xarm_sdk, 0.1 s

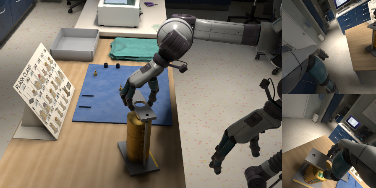R 744 156 276, 3 -3 -100, 97 26 2, 52, tips 21 20 153, 34 92 154, 10 93 154. L 476 491 322, 1 0 -100, -92 -39 -1, 119, tips 22 14 152, 30 -130 154, 6 -130 154. Base. Camera 792 1243 1019, -4 -84 -54, -100 2 4
right.set_servo_cartesian([744.3, 155.6, 275.9, 178.9, 2.4, 105.1])
right.set_gripper_position(368)
right.move_thumb(21.0, 20.5, 153.3)
right.move_index(33.8, 91.8, 154.4)
right.move_middle(9.5, 93.1, 154.4)
left.set_servo_cartesian([476.0, 491.4, 321.7, -179.6, -0.3, -67.2])
left.set_gripper_position(850)
left.move_thumb(21.5, 13.7, 151.9)
left.move_index(29.9, -129.6, 153.6)
left.move_middle(5.8, -130.1, 154.5)
base.move(0.0, 0.0, 0.0)

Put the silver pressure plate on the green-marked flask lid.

right.set_servo_cartesian([743.2, 155.9, 272.6, 178.9, 2.4, 105.1])
right.set_gripper_position(265)
right.move_thumb(22.9, 58.0, 143.8)
right.move_index(32.2, 74.5, 150.6)
right.move_middle(8.6, 74.1, 147.7)
left.set_servo_cartesian([475.5, 491.4, 321.9, -179.6, -0.3, -67.2])
base.move(0.2, -0.1, 0.0)
